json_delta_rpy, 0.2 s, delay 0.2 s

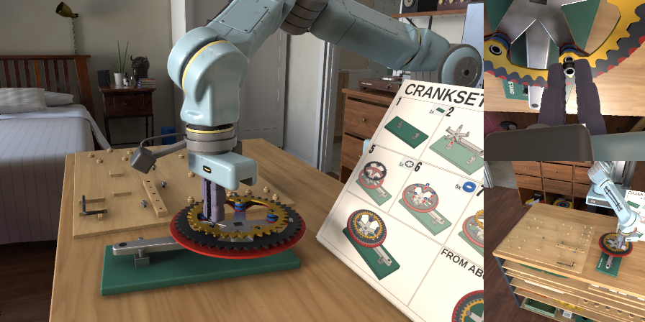R 672 207 927, -1 0 -100, -29 96 1, 9. Base. Camera 822 714 1156, -34 -89 -29, -93 35 1

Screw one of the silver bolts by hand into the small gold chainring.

{"arm": {"position": {"x": 0.0, "y": 0.4, "z": -0.9}, "grip": 0.10}}
